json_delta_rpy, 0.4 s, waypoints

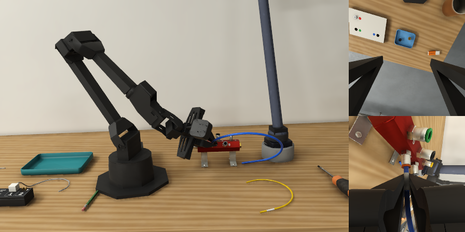R 48 -219 86, -26 80 -54, -41 41 82, 3. L 300 467 321, 2 -5 -100, -2 100 -5, 66. Camera 981 -438 437, -96 11 -26, 13 99 -6

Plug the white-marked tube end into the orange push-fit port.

{"right": {"position": {"x": -2.9, "y": 0.4, "z": -1.6}, "rotation": {"roll": -0.4, "pitch": 0.2, "yaw": -0.1}, "grip": 0.00}, "left": {"position": {"x": -0.1, "y": -0.1, "z": 0.1}, "rotation": {"roll": -0.2, "pitch": 0.0, "yaw": 0.0}}}
